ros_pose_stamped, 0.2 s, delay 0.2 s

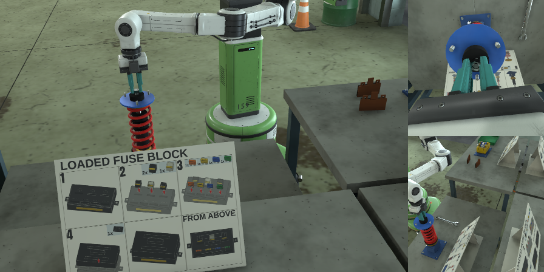R 509 -632 399, 1 0 -100, 6 100 0, 18. Base. Camera 1956 -813 1079, -82 24 -53, 30 95 -4
pose: {position: {x: 0.5095, y: -0.6320, z: 0.3993}, orientation: {x: 0.030, y: 1.000, z: -0.001, w: 0.003}}
gripper: {position: 0.0180}
base: {forward: 0.0000, left: 0.0000, turn_left: 0.000}

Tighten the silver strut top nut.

pose: {position: {x: 0.5095, y: -0.6322, z: 0.3978}, orientation: {x: 0.451, y: 0.893, z: 0.000, w: 0.004}}
gripper: {position: 0.0000}
base: {forward: -0.0001, left: 0.0002, turn_left: 0.000}
